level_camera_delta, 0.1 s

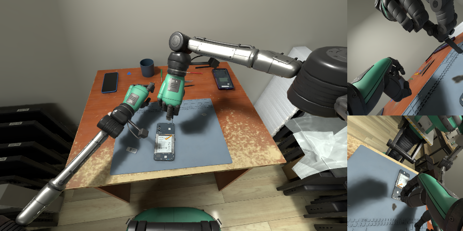R 2 408 325, -8 99 9, -21 7 -97, 0, tips 13 38 125, 21 48 122, 4 54 123, -9 33 67, -19 34 62. L -96 435 439, 26 63 73, -38 76 -52, 10, tips 17 -29 107, 18 -65 108, 6 -43 74, -10 -40 66, -21 -40 60. Base. Head 0 44. Camera 1259, 0 80 60, 100 0 0

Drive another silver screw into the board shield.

R507500504500527500501t498508497i500499500m501495498r500500500l501500500 L502499496500500500499t500500500i500501500m500500500r500500499l500500500 B500500500 E500500
